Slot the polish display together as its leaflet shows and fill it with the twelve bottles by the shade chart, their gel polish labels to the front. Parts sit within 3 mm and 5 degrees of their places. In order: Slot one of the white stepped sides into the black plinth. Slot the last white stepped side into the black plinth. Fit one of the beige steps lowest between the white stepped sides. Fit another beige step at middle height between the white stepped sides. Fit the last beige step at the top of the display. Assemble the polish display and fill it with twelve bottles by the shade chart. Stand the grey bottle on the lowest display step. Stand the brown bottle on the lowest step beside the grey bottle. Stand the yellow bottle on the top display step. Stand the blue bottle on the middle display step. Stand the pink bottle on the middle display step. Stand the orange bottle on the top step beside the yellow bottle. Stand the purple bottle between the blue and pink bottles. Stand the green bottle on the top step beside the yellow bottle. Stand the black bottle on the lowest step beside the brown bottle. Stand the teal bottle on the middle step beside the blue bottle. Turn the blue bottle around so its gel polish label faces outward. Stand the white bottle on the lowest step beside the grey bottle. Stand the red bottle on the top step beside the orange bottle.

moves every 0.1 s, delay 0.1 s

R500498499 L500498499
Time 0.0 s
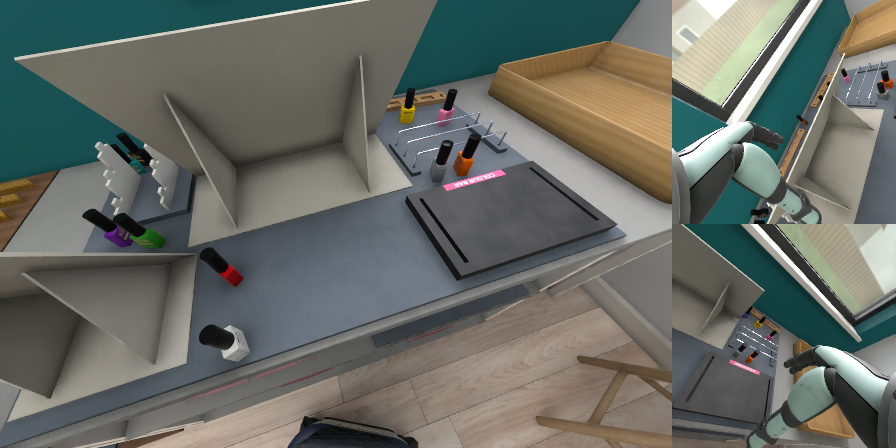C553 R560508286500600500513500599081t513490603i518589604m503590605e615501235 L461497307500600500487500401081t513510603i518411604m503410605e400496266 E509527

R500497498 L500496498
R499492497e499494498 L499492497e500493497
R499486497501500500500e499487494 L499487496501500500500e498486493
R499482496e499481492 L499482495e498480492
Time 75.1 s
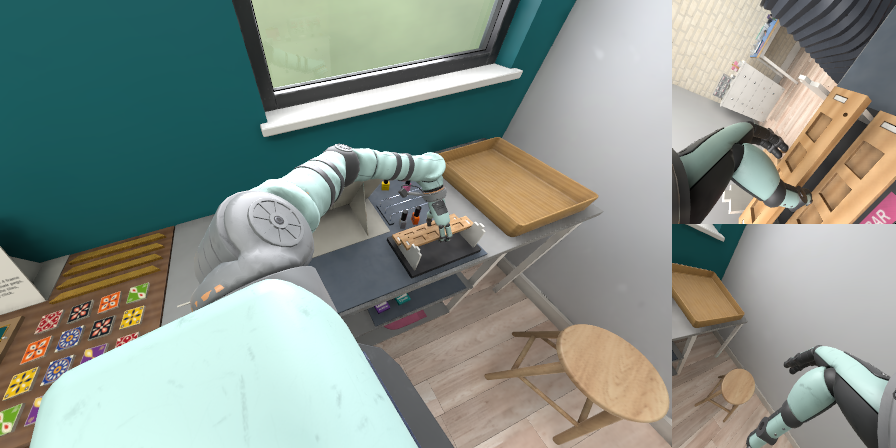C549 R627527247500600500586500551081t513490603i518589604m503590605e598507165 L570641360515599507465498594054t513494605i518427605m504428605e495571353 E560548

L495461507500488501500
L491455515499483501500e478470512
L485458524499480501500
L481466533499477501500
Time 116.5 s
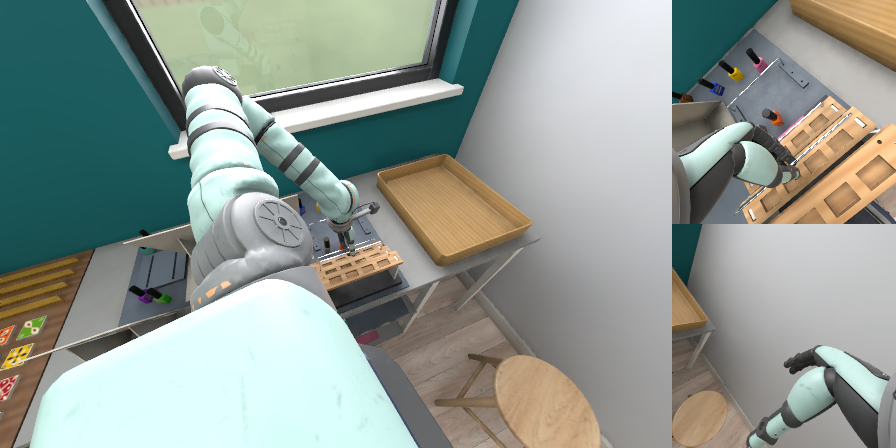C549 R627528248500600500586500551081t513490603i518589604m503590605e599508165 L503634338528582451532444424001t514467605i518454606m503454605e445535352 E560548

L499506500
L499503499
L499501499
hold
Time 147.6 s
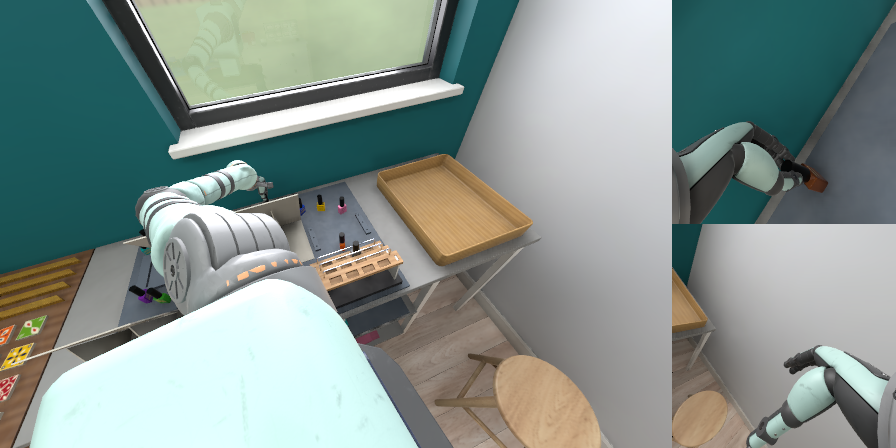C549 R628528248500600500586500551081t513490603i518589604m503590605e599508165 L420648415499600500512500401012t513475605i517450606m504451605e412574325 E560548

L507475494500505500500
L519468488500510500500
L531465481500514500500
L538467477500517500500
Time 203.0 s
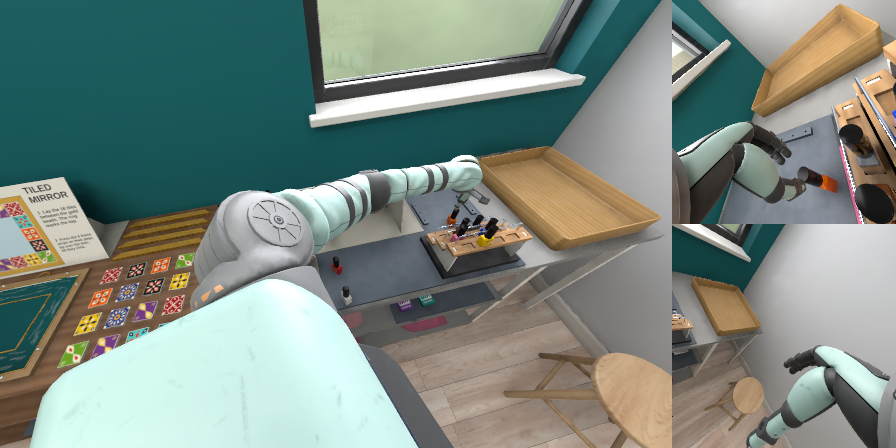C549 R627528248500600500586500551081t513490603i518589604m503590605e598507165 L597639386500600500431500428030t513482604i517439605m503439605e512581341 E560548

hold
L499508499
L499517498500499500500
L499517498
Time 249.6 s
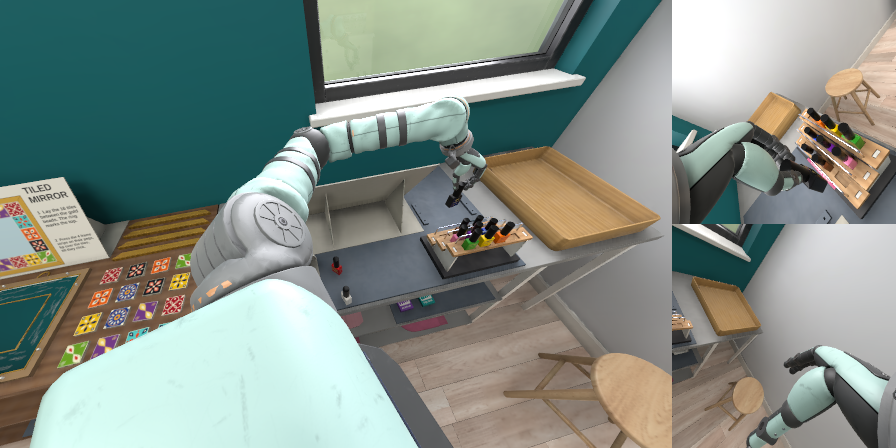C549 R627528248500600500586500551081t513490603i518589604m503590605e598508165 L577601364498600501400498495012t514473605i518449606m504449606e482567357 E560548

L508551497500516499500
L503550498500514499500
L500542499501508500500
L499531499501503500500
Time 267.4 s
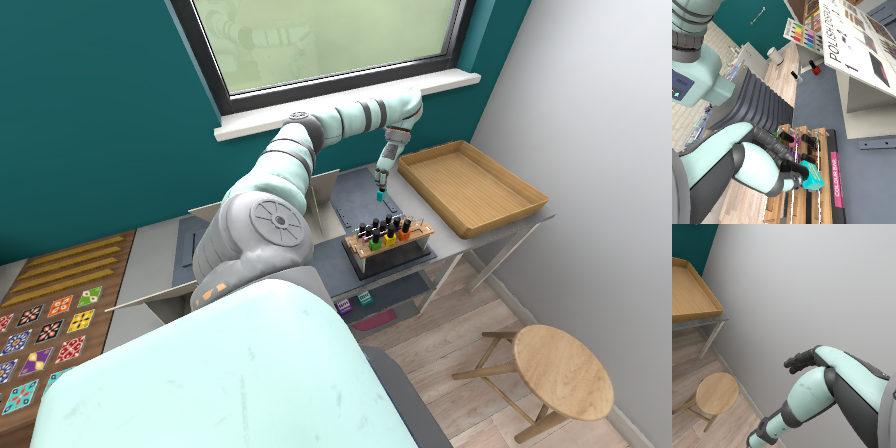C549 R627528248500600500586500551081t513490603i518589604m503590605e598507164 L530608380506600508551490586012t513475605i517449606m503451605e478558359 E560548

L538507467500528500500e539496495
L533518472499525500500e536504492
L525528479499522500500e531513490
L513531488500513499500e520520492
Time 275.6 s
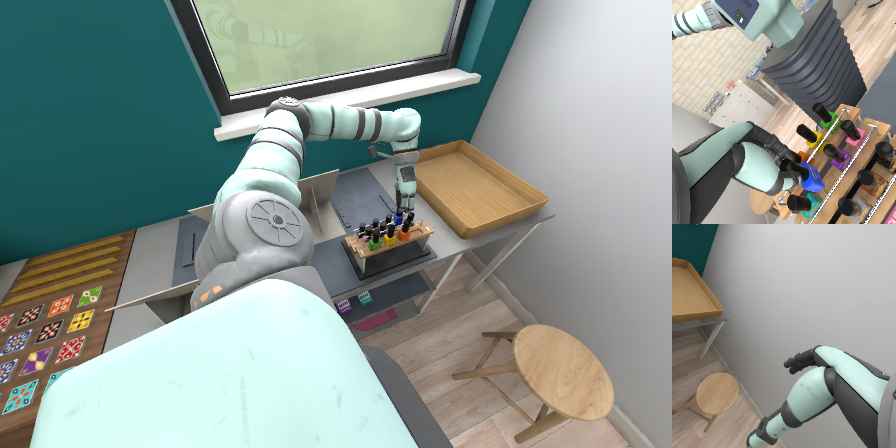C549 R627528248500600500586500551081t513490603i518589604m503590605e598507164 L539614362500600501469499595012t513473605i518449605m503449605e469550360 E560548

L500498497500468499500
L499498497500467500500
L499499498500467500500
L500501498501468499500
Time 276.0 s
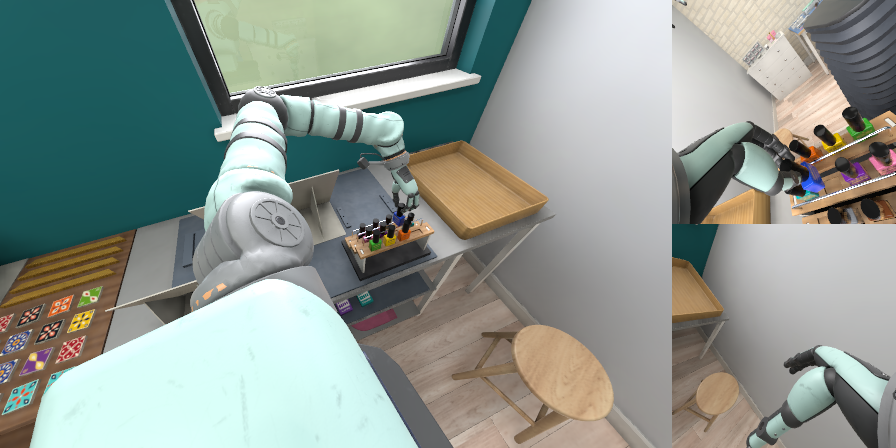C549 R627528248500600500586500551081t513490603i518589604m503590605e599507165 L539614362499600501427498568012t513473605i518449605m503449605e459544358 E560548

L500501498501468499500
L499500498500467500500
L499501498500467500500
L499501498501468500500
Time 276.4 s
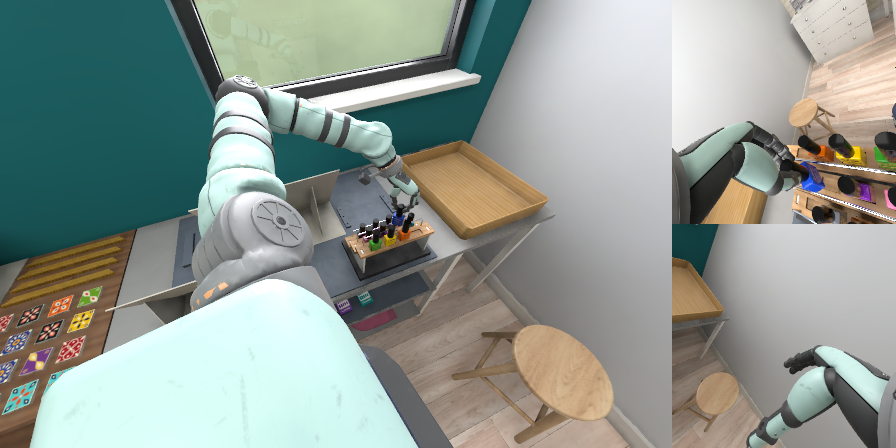C549 R627528248500600500586500551081t513490603i518589604m503590605e599507165 L539615362498600501405498530012t513473605i518449605m503449605e454540356 E560548

L499500498500468500500
L500501497500467500500
L500501498500467500500
L500501499500467499500
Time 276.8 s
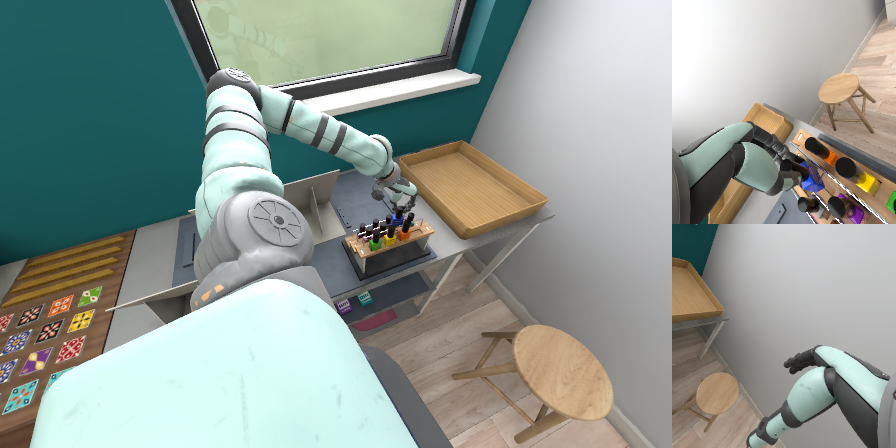C549 R627528248500600500586500551081t513490603i518589604m503590605e599507165 L539616361497600500402497481012t513473605i518449605m503449605e452537355 E560548

L500503500501469499500
L500512500501480500500
L500520499
L500515499
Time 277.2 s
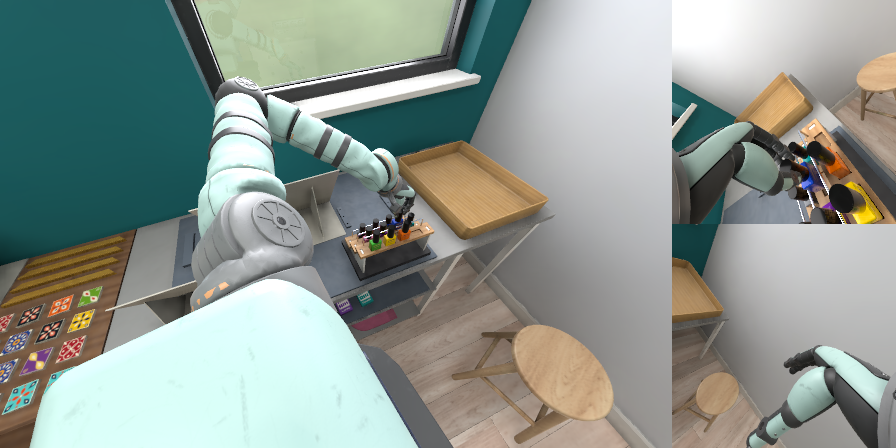C549 R627528248500600500586500551081t513490603i518589604m503590605e599507165 L539622361498600499415497447012t513473605i518449605m503449605e455542357 E560548

L499506500
hold
hold
hold
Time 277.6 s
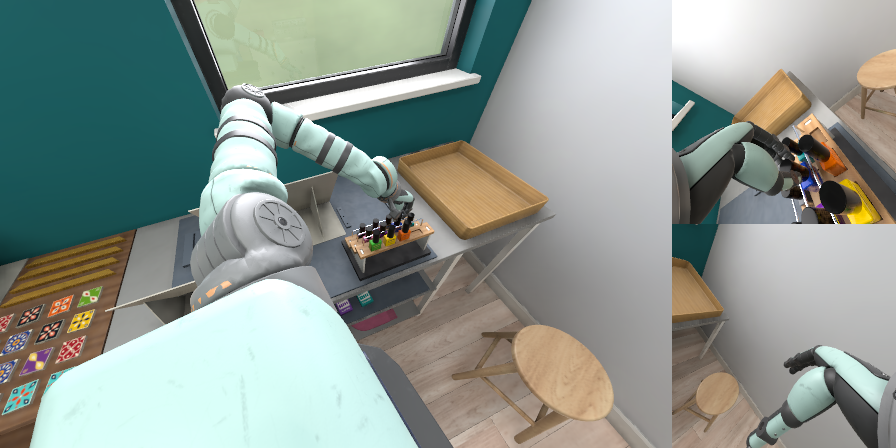C549 R627528248500600500586500551081t513490603i518589604m503590605e599507165 L539624361498600499415497447012t513473605i518449605m503449605e455543357 E560548

hold
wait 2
L500499499
hold
L500498499
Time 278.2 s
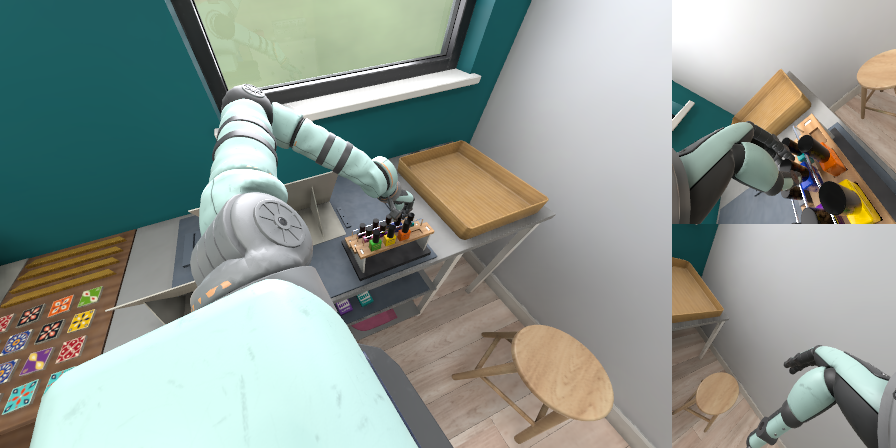C549 R627528248500600500586500551081t513490603i518589604m503590605e599507165 L539624361498600499415497447012t513473605i518449605m503449605e455544357 E560548

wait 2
L499502500500501499500
L498506500499502499500
L498507500499501499500
L499507500
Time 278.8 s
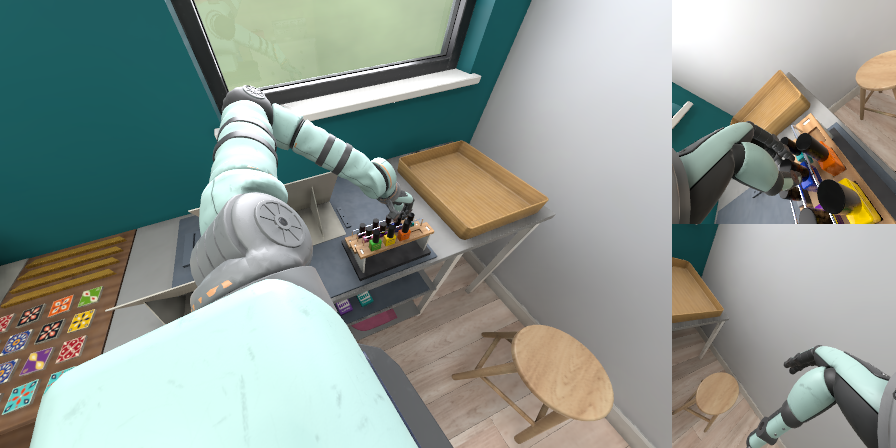C549 R627528248500600500586500551081t513490603i518589604m503590605e599507165 L539626361498600498414498449012t513473605i518449605m503449605e455544357 E560548

L499505499
L499502499
hold
L500499498e503498501
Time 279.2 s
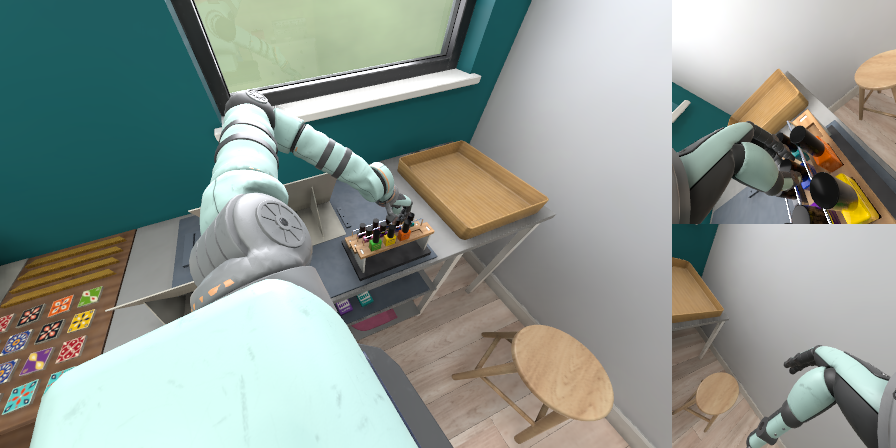C549 R627528248500600500586500551081t513490603i518589604m503590605e599507165 L539629362499600498414498449012t513473605i518449605m503449605e456546357 E560548

hold
hold
hold
Lt499499500i500501500m500501500
Lt499500500m500501500
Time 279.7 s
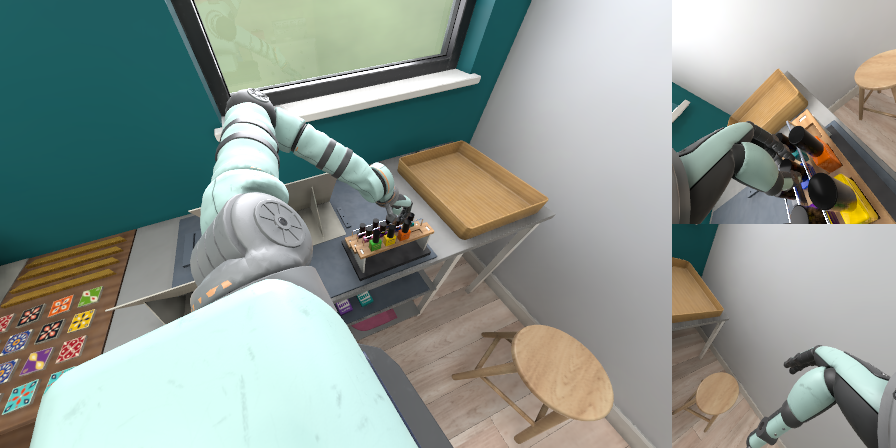C549 R627528248500600500586500551081t513490603i518589604m503590605e599507165 L539629362499600498414498449012t513473605i518449605m503449605e456545357 E560548

Lt500501500i500499500m500499500
hold
Lt500501500i500498500m500498500
Lt500502500i500498500m500497500
Lt500505500i500495500m500494500
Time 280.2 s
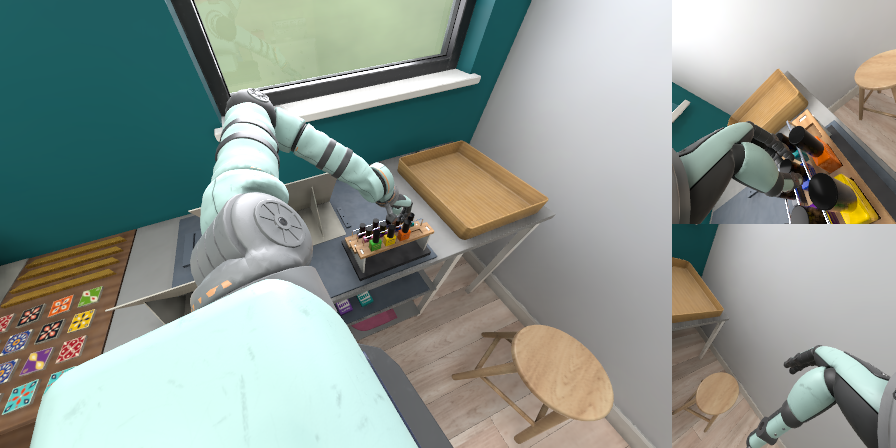C549 R627528248500600500586500551081t513490603i518589604m503590605e599507165 L539629362499600498414498449016t513476605i518446606m503447605e456545357 E560548

Lt500504500i500496500m500496500
L500498499
L500496499t500500499
L499486499t500502499i500497499m501497500
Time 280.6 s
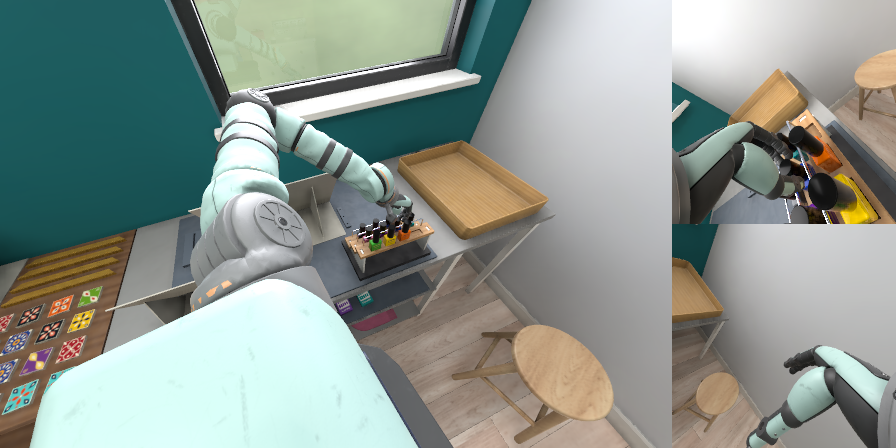C549 R627528248500600500586500551081t513490603i518589604m503590605e599507165 L539629362499600498414498449025t513480605i518442606m503443605e456545357 E560548

L496475498500503500500i500497500
L484468494500513500500
L471468489500523500500
L464479486500526500500m500499500
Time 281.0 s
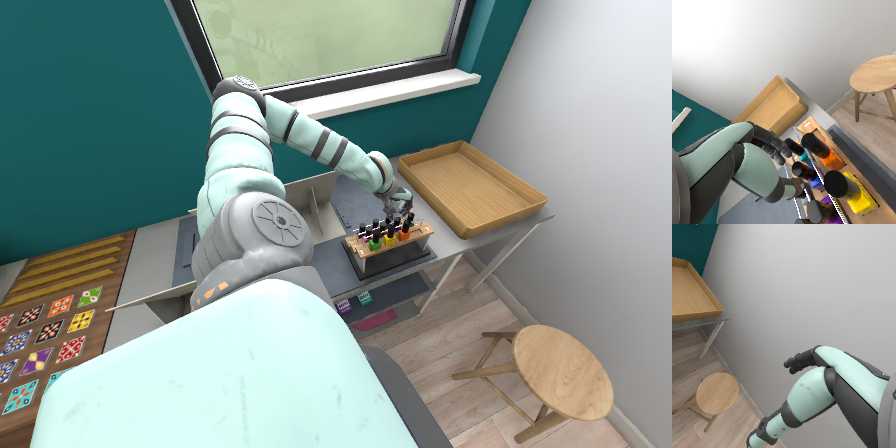C549 R627528248500600500586500551081t513490603i518589604m503590605e598507165 L536620360499600498410498456029t512481604i518439606m504440605e451538355 E560548

L463491486500526500500
L465497488500526500500
L468501489500525500500
L470503490499524500500
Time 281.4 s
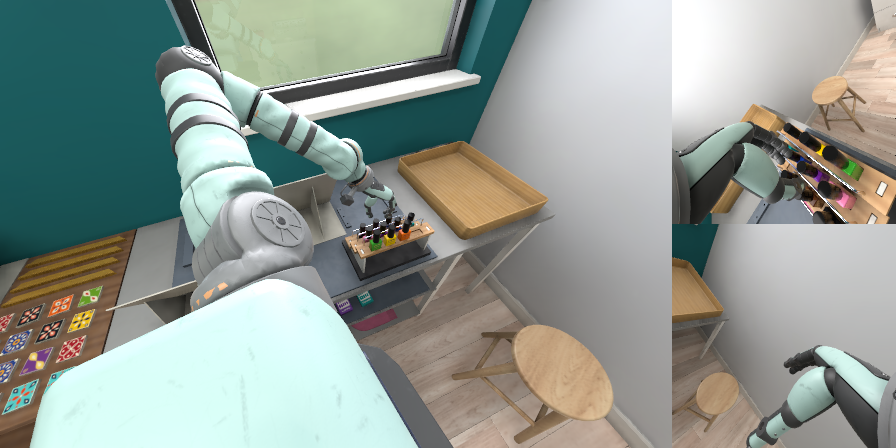C549 R627528248500600500586500551081t513490603i518589604m503590605e599507165 L521614355498600500400498494030t512481604i518439606m504439605e440527348 E560548

L467504489499526500500
L463504487499531500500e487499491
L461503486499534499500
L460504485499534499500
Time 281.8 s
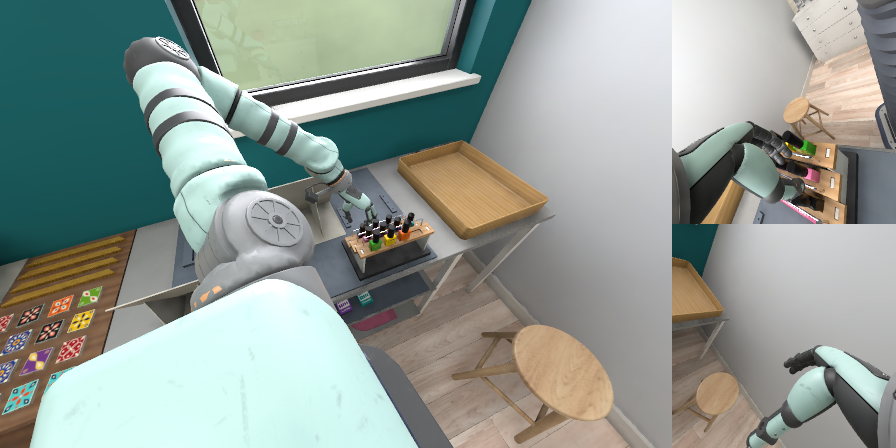C549 R627528248500600500586500551081t513490603i518589604m503590605e599507165 L506616350499600500406499535030t512481604i518439606m504439605e434524343 E560548

L459505485500534500500
L458505485500534501500
L457505484499534501500
L455506482499534501500
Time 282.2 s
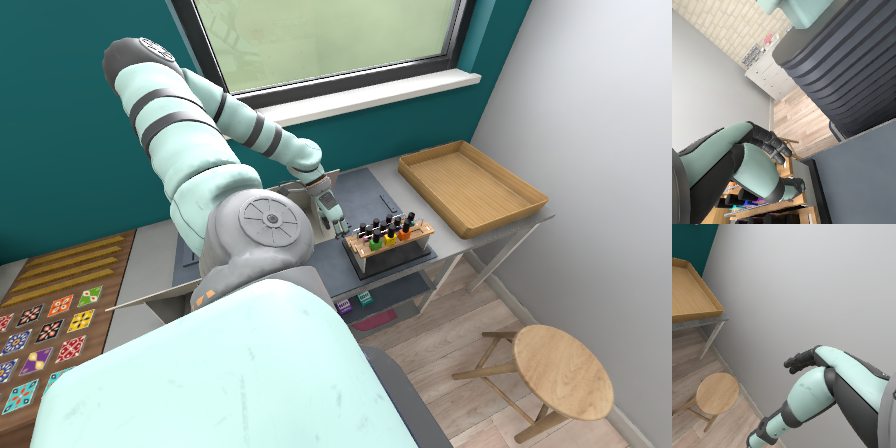C549 R627528248500600500586500551081t513490603i518589604m503590605e599507165 L487619343501600501440500580030t512481604i518439606m504439605e430523339 E560548

L453508478500532501500
L452510474500530501500
L454511471500521501500
L456512468499509501500
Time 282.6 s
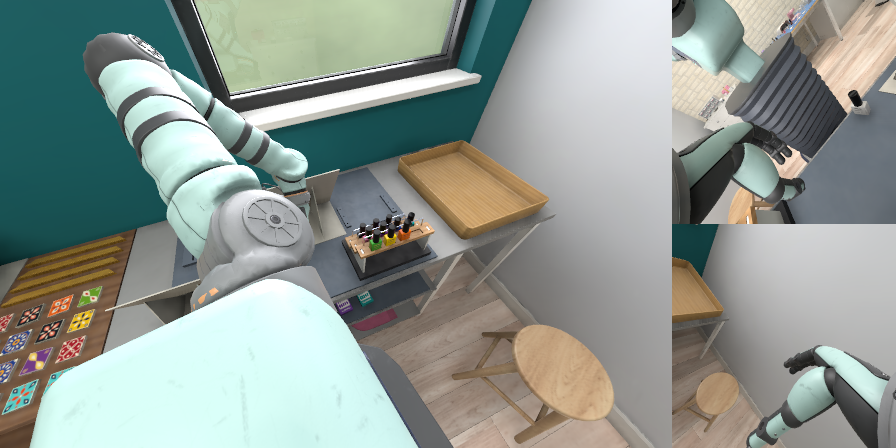C549 R627528248500600500586500551081t513490603i518589604m503590605e599507165 L467623333501600501482500598030t512481604i518439606m504439605e428520335 E560548

L459513465499503501500
L462514463500501501500
L464515462
L465517462
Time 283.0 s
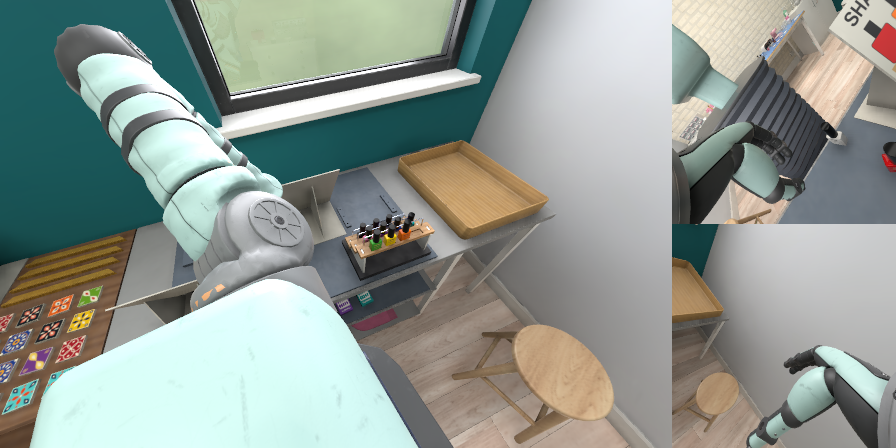C549 R627528248500600500586500551081t513490603i518589604m503590605e599507165 L450630318501600500486500599030t512481604i518439606m504439605e426518333 E560548

L471517467
L478515475e512513518
L486511485e513512518
L494505493e508507510
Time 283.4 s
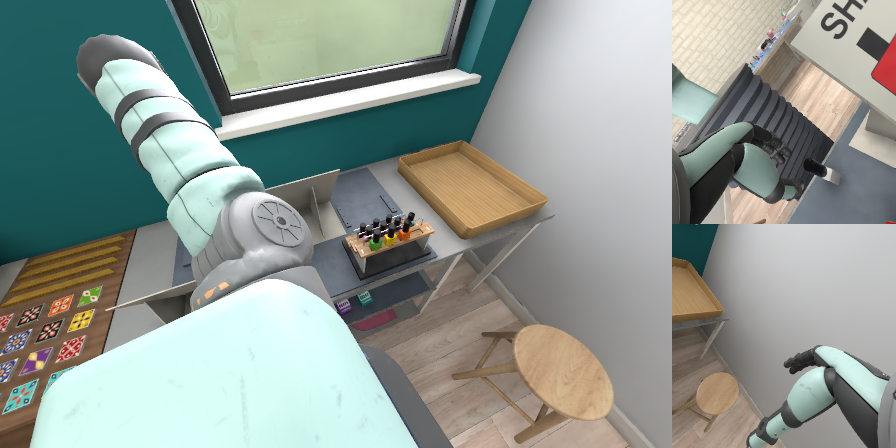C549 R627528248500600500586500551081t513490603i518589604m503590605e599507165 L439637306501600500486500599030t512481604i518439606m504439605e429522338 E560548

L498500497
hold
hold
hold
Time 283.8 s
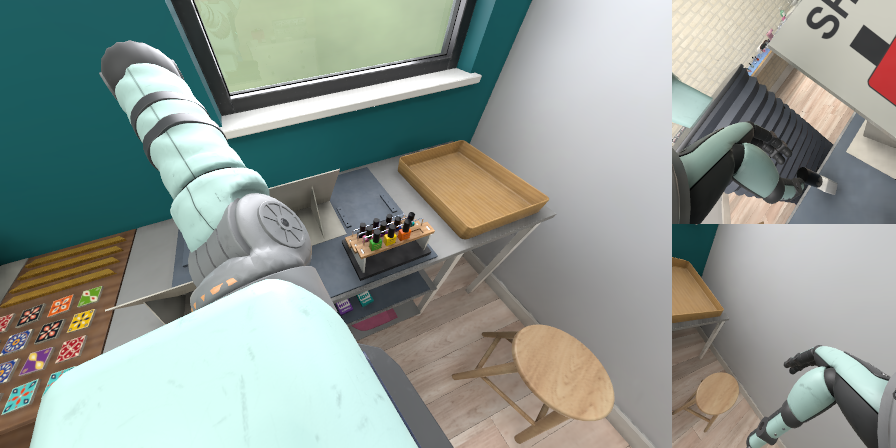C549 R627528248500600500586500551081t513490603i518589604m503590605e599507165 L437639304500600500486500599030t512481604i518439606m504439605e430524340 E560548

L500501499
L500509500500499500500
L500516500500498500500
L500517501
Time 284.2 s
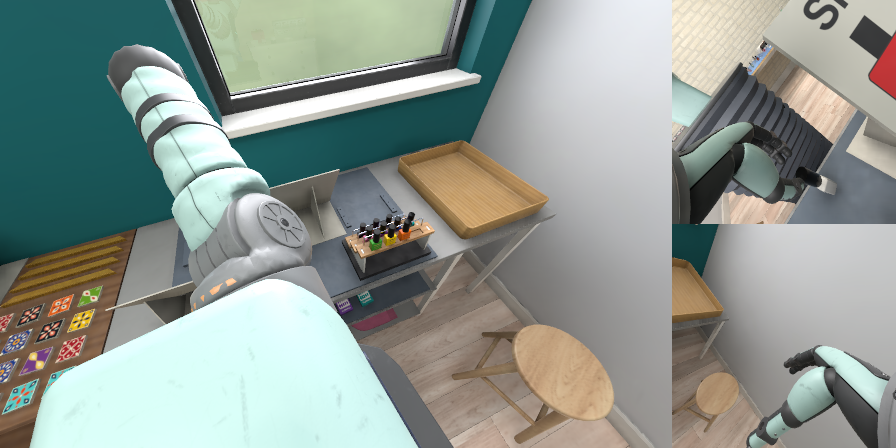C549 R627528248500600500586500551081t513490603i518589604m503590605e599507165 L438641305500600500486500599030t512481604i518439606m504439605e432526342 E560548

L499513500
L499507499
L499503498
hold
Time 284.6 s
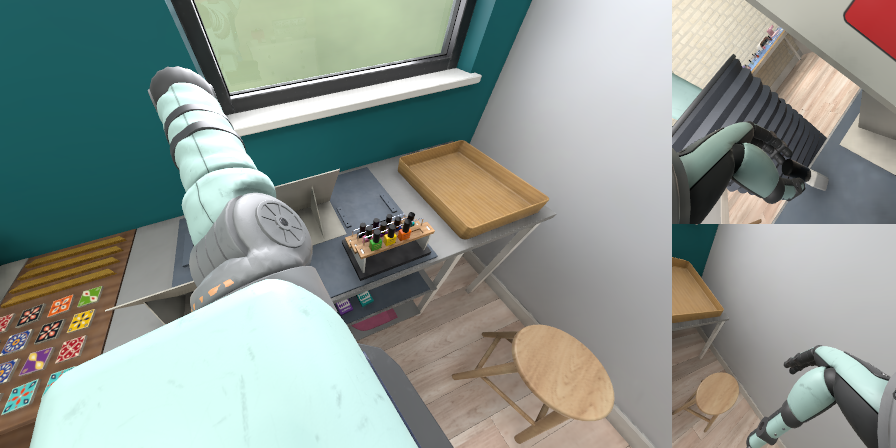C549 R627528248500600500586500551081t513490603i518589604m503590605e599507165 L437647305500600500485500599030t512481604i518439606m504439605e436533347 E560548

hold
hold
hold
Lt501491501i500511500m500511500
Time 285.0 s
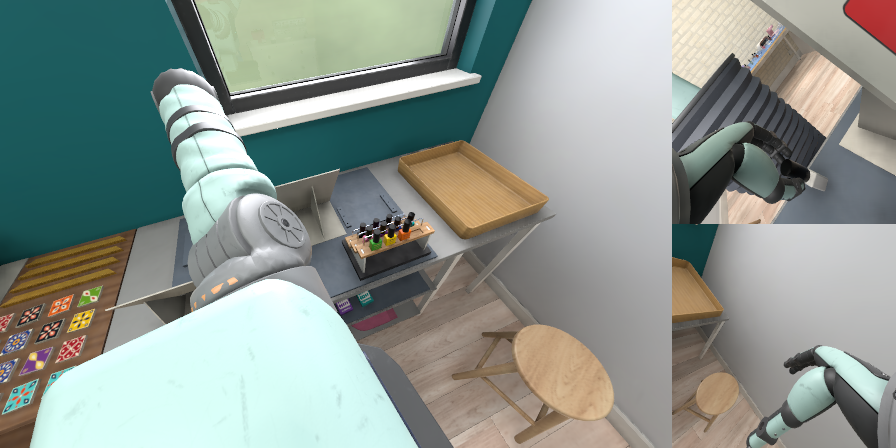C549 R627528248500600500586500551081t513490603i518589604m503590605e599507165 L438647305500600500485500599030t512481604i518439606m504439605e436534348 E560548

hold
hold
hold
Lt501495498i499505498
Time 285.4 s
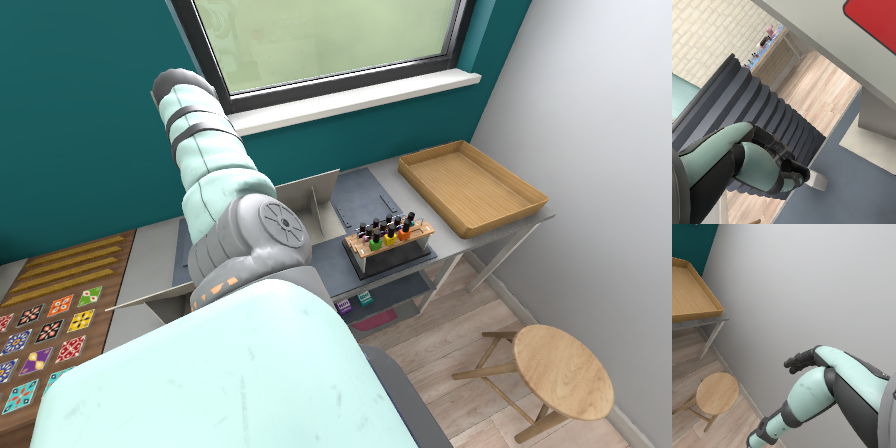C549 R627528248500600500586500551081t513490603i518589604m503590605e599507165 L437647305500600500485500599014t513475605i518448606m504449606e436534347 E560548

Lt501492497i498506497m499503499
Lt501490496i498507497m499504499
Lt501488496i499508497
Lt501487495i500510497m500504498
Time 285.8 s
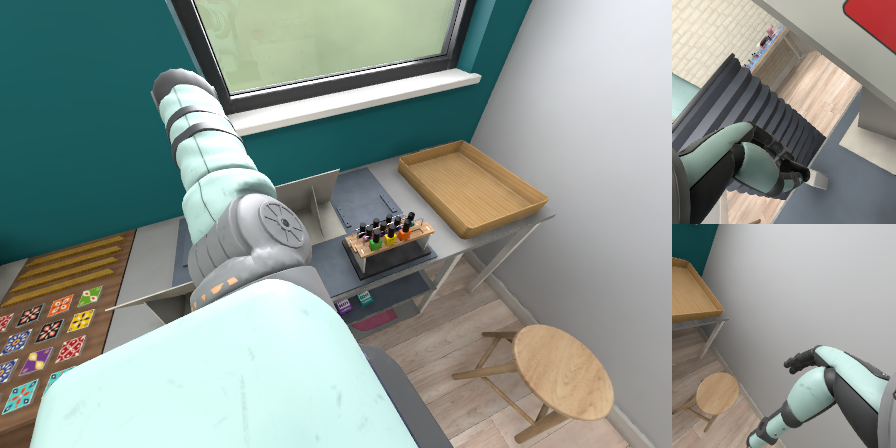C549 R627528248500600500586500551081t513490603i518589604m503590605e599507165 L438647305500600500485500599013t514475604i517449605m503450605e436534347 E560548

Lt501485496i501511497m501503498
hold
hold
L503488501500503500500
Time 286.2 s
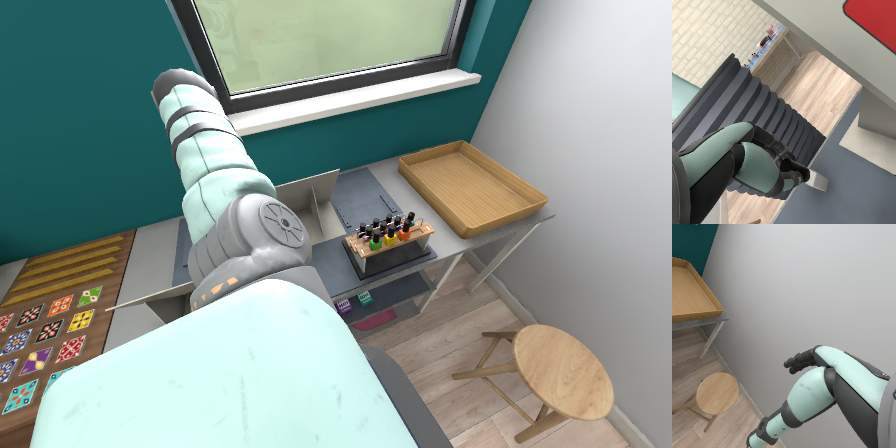C549 R627528248500600500586500551081t513490603i518589604m503590605e599507165 L438647305500600500485500599012t513474604i519449606m503450605e436534347 E560548

L508477504500507499500
L519473513500513499500e489474483
L530473522500519500500
L536476528500524501500
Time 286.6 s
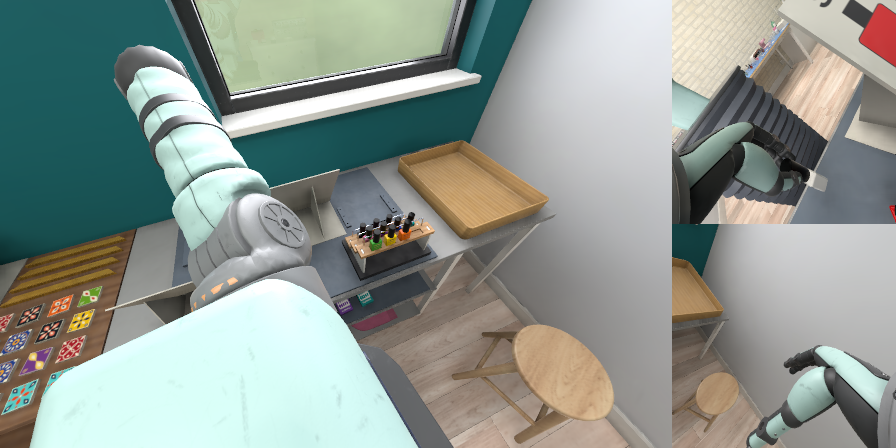C549 R627528248500600500586500551081t513490603i518589604m503590605e599507165 L444638309501600499500501600012t513474605i519449606m503450605e432525342 E560548

L539479531501526500500
L540481532501528500500
L541482531500530500500
L541483530500531499500
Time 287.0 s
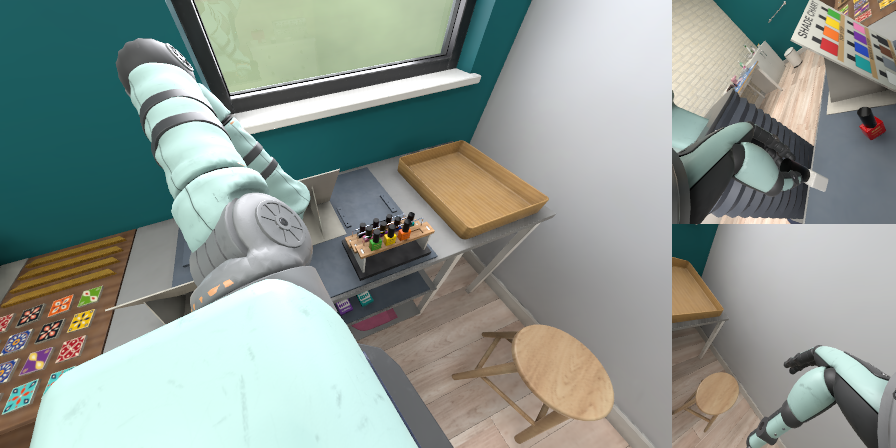C549 R627528248500600500586500551081t513490603i518589604m503590605e599507165 L461630323500600500540500592012t513474605i519449606m503450605e434524342 E560548

L541483530500532499500
L541482530500533500500
L542482530500533500500
L542482530500533499500
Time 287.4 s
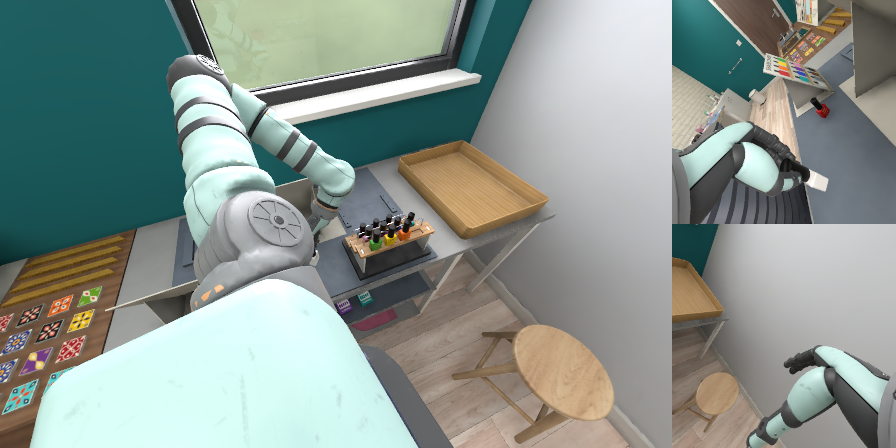C549 R627528248500600500586500551081t513490603i518589604m503590605e599507165 L478622337500600499578500562012t513474605i519449606m503450605e443530350 E560548

L541482530500532499500
L541482530500531499500e534506511
L542483530500530500500
L542483529501529500500
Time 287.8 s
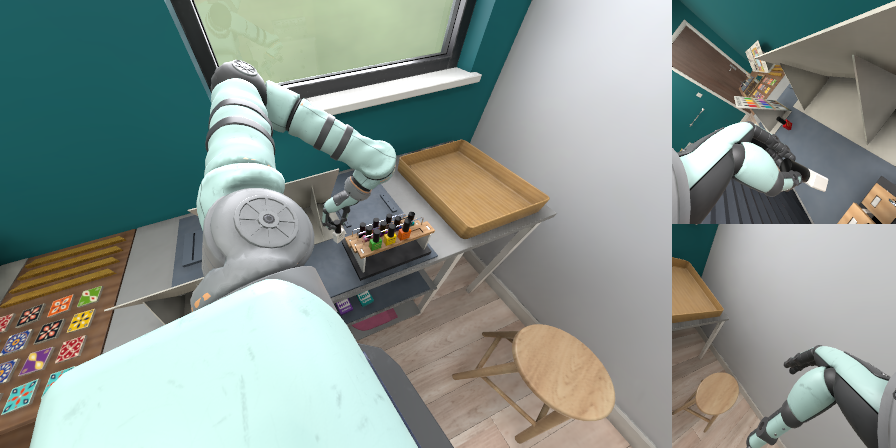C549 R627527248500600500586500551081t513490603i518589604m503590605e599507165 L496614351501600498598500519012t513474605i519449606m503450605e455534356 E560548

L543485528501527499500
L544488526500524499500
L546492524500520500500
L548497522500513500500
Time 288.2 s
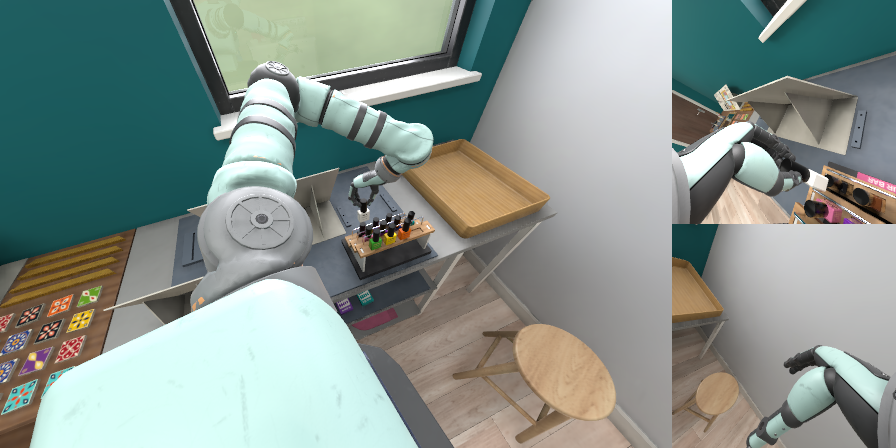C549 R627527248500600500586500551081t513490603i518589604m503590605e598507165 L515609364500600497598500481012t513474605i519449606m503450605e469536359 E560548

L550502519500506499500
L549510516
L546518513501501499500
L536530509
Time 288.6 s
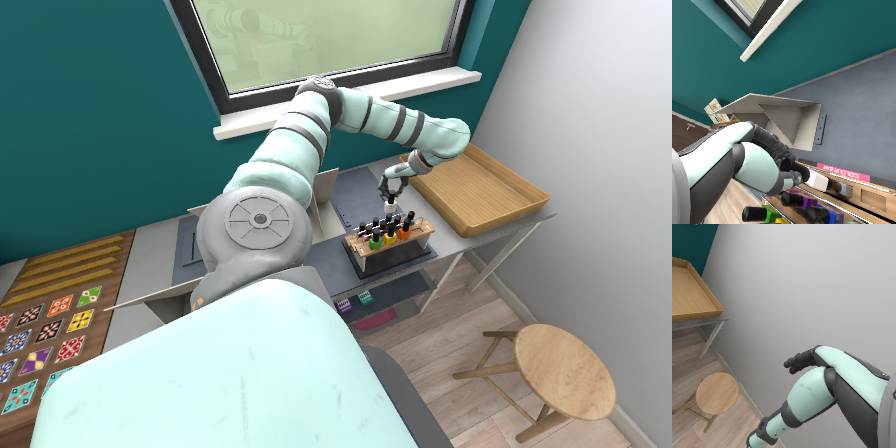C549 R627527248500600500586500551081t513490603i518589604m503590605e598507165 L539614374499600497596500473012t513474605i519449606m503450605e493546358 E560548

L524539505e528540489
L512538502
L502531499
L499519498
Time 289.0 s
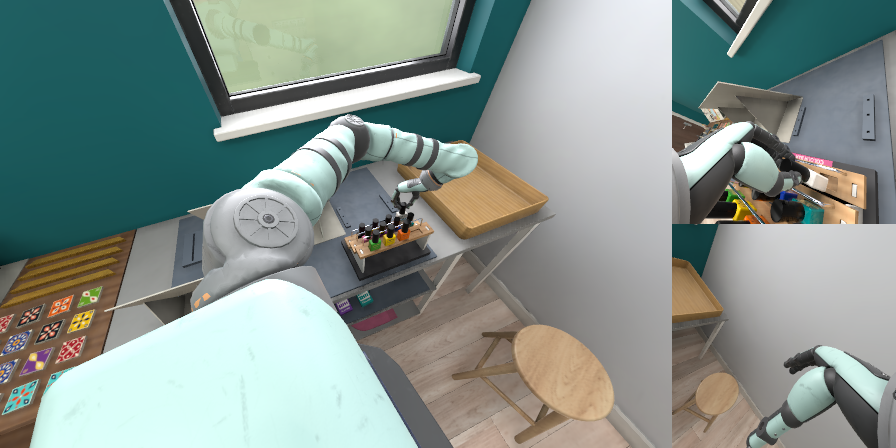C549 R627528248500600500586500551081t513490603i518589604m503590605e598507164 L546631376500600497596500473012t513474605i519449606m503450605e501561354 E560548

L499506498
hold
L499499499
hold
hold
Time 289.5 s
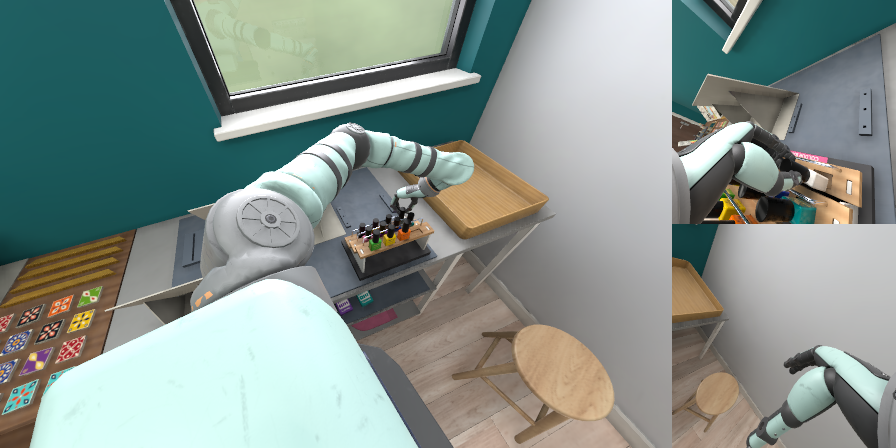C549 R627528248500600500586500551081t513490603i518589604m503590605e598507165 L546633376500600498596499473012t513474605i519449606m503450605e501562354 E560548

L500499500502494502500
L500500500503488504500
L500500500502491502500
L500500499
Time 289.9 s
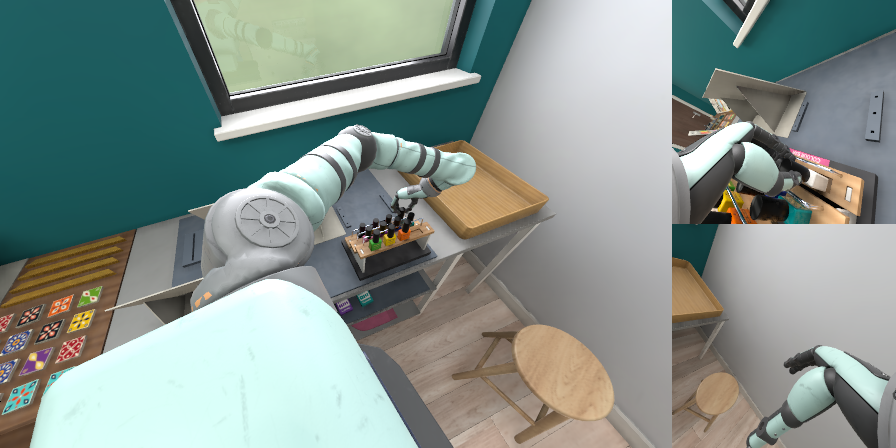C549 R627528248500600500586500551081t513490603i518589604m503590605e598507164 L546633376497600500599503483012t513474605i519449606m503450605e505562353 E560548

L499500499500500500500
hold
hold
hold
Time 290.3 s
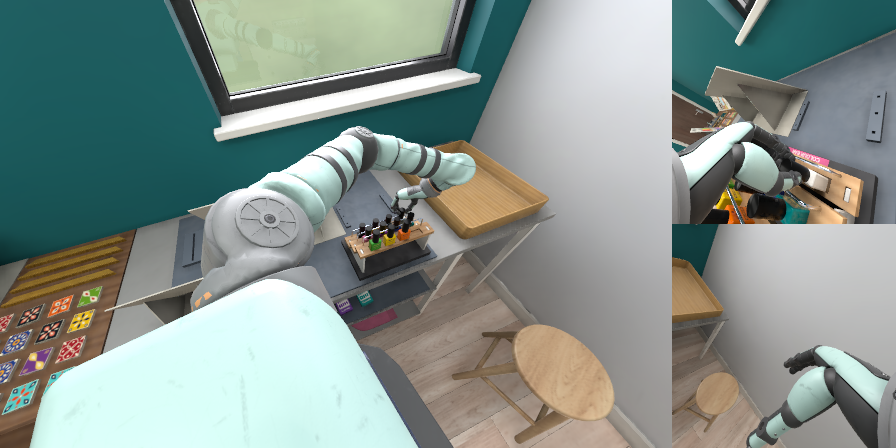C549 R627528248500600500586500551081t513490603i518589604m503590605e598507164 L546634376497600500599503484012t513474605i519449606m503450605e505563352 E560548

L499498499500499500500
L499499499500499501500
L499502499500499501500
L499505499
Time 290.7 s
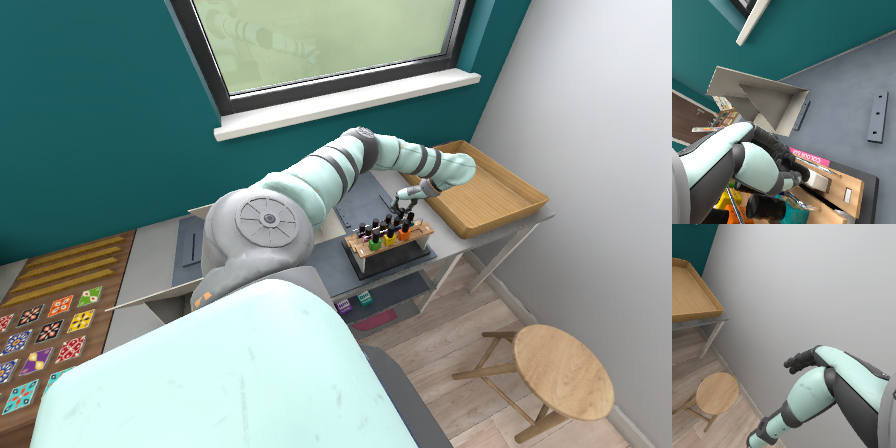C549 R627528248500600500586500551081t513490603i518589604m503590605e598507164 L546634376496600500599504485012t513474605i519449606m503450605e506564352 E560548

L499504499
L499502499
hold
L499499499
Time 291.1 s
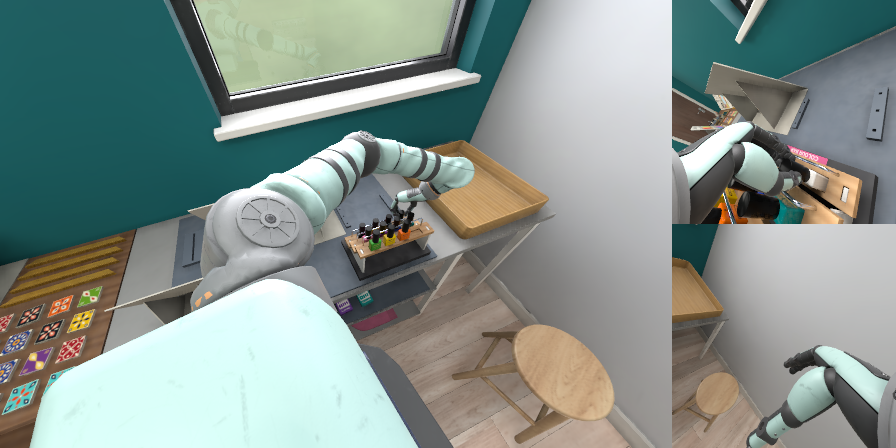C549 R627528248500600500586500551081t513490603i518589604m503590605e598507164 L546636376496600500599504486012t513474605i519449606m503450605e506565351 E560548

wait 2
Lt499499500i499501500m500501500
Lt500499500m500501500
Lt500501500i500499500m500499500
hold
Lt500501500i501498500m500498500
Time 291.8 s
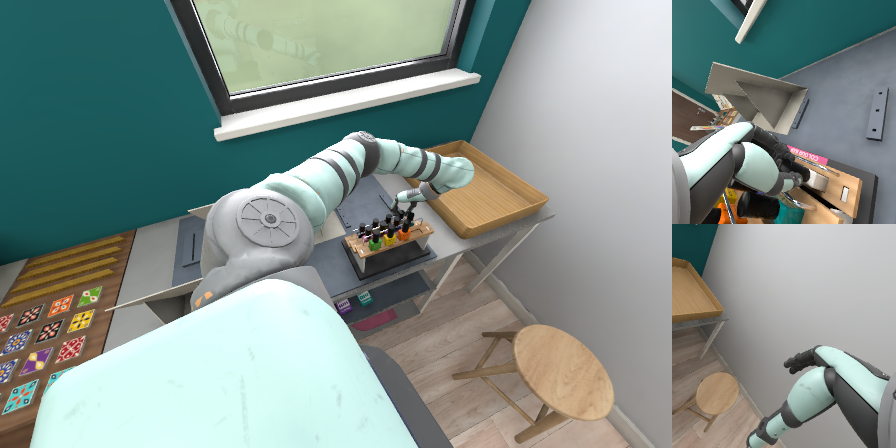C549 R627528248500600500586500551081t513490603i518589604m503590605e598507165 L546636376496600500599504486014t513475605i518448606m503449606e506565351 E560548

Lt500502500i500498500m500497500
Lt500505500i500494500m500494500
Lt500503500
Li499497500
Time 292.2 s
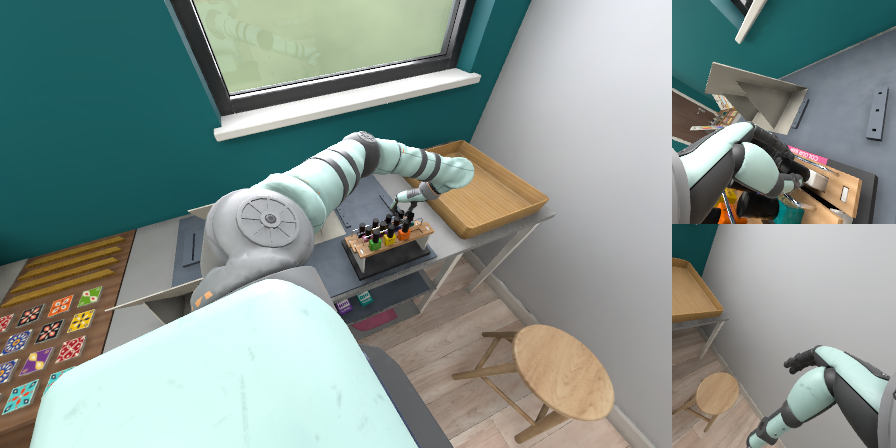C549 R627528248500600500586500551081t513490603i518589604m503590605e598507164 L546636376496600500599504486020t513477605i519445606m503445605e506565351 E560548

Li499500500
L499493499t500503500i499498500m500497500
L498483498i500498500
L491476496i500498499
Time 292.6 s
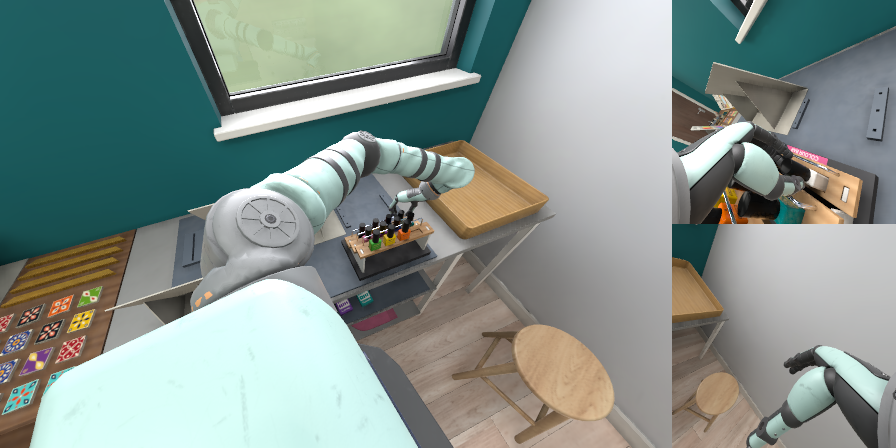C549 R627528248500600500586500551081t513490603i518589604m503590605e598507164 L545635376496600500599504486027t513480605i518441606m503441605e505563352 E560548

L475475491500498499500
L461480486499497498500
L453490483499497499500
L451498483499496499500
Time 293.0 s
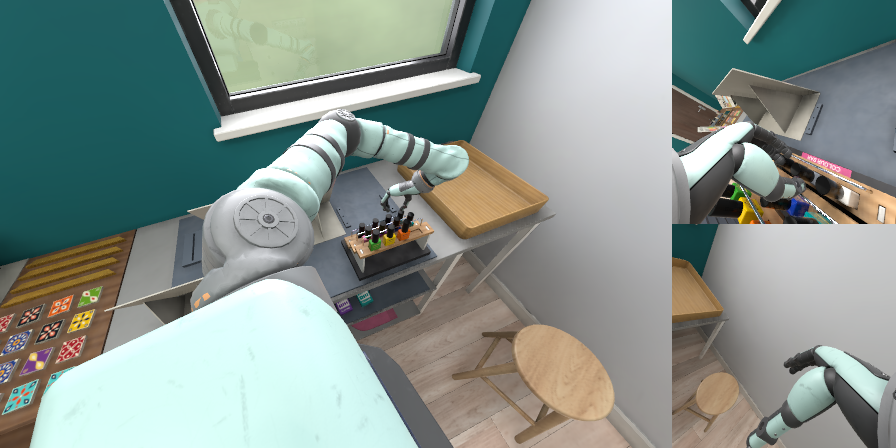C549 R627528248500600500586500551081t513490603i518589604m503590605e598507164 L536626372498600500599502487029t513482605i518440605m503440605e493555357 E560548

L450502482499496499500
L451503482499496499500
L451503482499496499500
L450503482499495498500
